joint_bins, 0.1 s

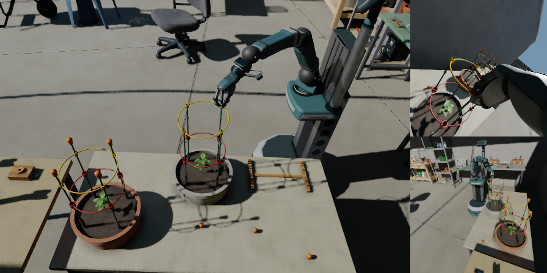R joints -38 27 63 39 7, 603 450 1117, 15 21 -97, 82 52 24, 6, tips 15 36 124, 23 55 125, 6 58 126. Torso joints 485. Base. Camera 721 1425 1911, -3 -70 -71, -100 3 2

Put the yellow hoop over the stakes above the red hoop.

128 128 129 127 128 0 128 128 128 128 128 128 128 128 128 128 128 128 128
